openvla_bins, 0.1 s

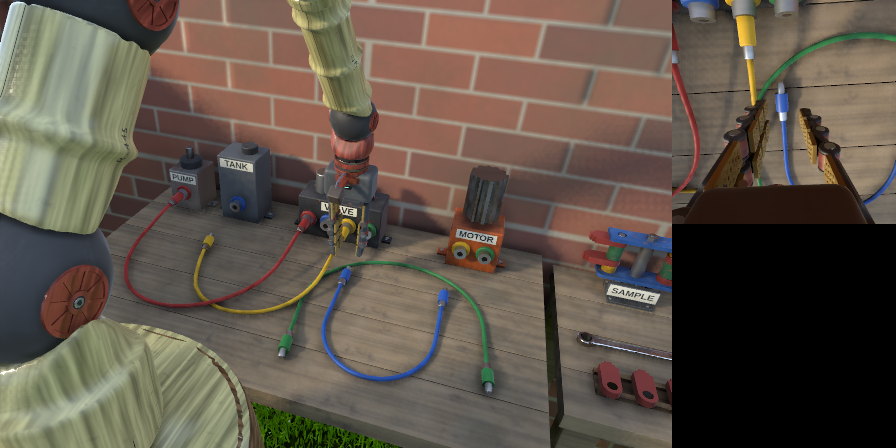R 25 40 1043, -2 81 58, 95 20 -25, 36. Base. Camera 693, 4 -84 -54

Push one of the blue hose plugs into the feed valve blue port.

127 135 130 128 126 127 59 128 128 128
